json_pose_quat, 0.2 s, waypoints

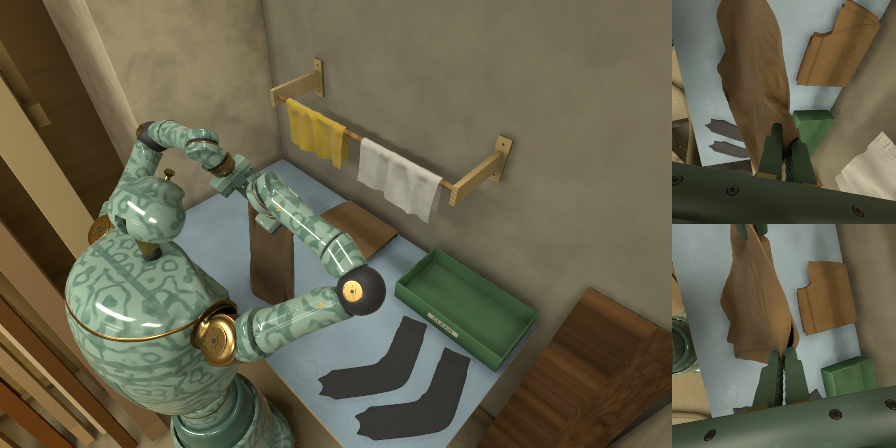R 364 -110 423, 39 26 -88, 92 -10 38, 5. L 377 31 422, 33 -33 -88, 92 -9 38, 6. Base. Camera -117 -703 1158, 53 47 -70, 64 -77 -2
{"right": {"position": [0.364, -0.110, 0.423], "rotation": [0.042, 0.702, 0.671, 0.237], "gripper": 0.005}, "left": {"position": [0.377, 0.031, 0.422], "rotation": [0.241, 0.737, 0.632, 0.018], "gripper": 0.006}, "base": [0.000, 0.000, 0.000]}

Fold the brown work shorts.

{"right": {"position": [0.381, -0.113, 0.403], "rotation": [0.043, 0.701, 0.670, 0.238], "gripper": 0.000}, "left": {"position": [0.395, 0.030, 0.401], "rotation": [0.244, 0.737, 0.630, 0.022], "gripper": 0.004}}
